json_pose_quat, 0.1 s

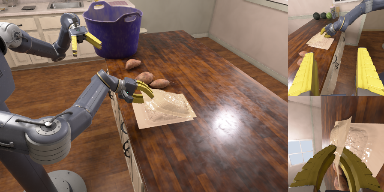R 738 128 1041, 87 22 -45, -43 -11 -89, 0. L 398 321 1175, 59 -70 -40, -77 -63 -4, 110. Camera 742 -558 1578, -5 79 -62, 100 7 1
{"right": {"position": [0.738, 0.128, 1.041], "rotation": [0.413, -0.672, 0.522, -0.325], "gripper": 0.000}, "left": {"position": [0.398, 0.321, 1.175], "rotation": [0.222, 0.750, -0.368, 0.503], "gripper": 0.110}}

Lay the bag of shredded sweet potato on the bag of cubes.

{"right": {"position": [0.722, 0.125, 1.005], "rotation": [0.414, -0.671, 0.521, -0.327]}}
